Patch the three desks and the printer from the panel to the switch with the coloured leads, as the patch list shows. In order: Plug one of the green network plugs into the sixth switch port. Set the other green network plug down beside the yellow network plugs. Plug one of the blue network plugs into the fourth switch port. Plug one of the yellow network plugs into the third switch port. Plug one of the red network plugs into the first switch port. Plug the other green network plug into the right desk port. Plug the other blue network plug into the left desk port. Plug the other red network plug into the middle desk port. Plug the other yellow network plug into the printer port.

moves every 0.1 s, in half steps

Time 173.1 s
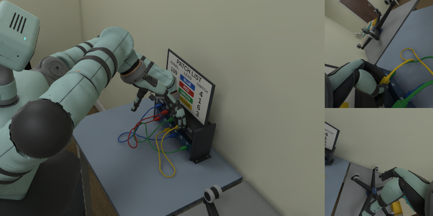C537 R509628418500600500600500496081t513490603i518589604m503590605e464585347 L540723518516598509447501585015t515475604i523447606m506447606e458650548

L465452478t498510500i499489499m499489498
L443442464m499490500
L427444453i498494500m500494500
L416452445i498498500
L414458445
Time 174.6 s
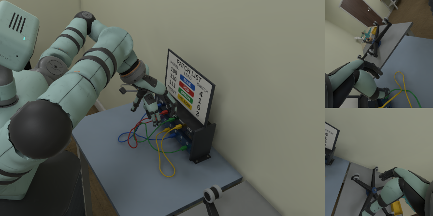C537 R509628418500600500600500496081t513490603i518589604m503590605e464585346 L511705500516598509447501585035t513484604i520437605m506437605e439630553

hold
hold
hold
hold
hold
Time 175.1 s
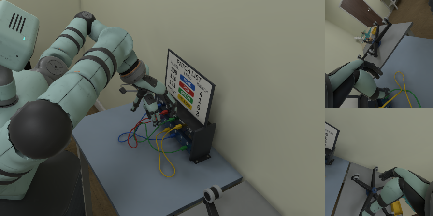C537 R509628418500600500600500496081t513490603i518589604m503590605e464585346 L511705500516598509447501585035t513484604i520437605m506437605e439630553

done
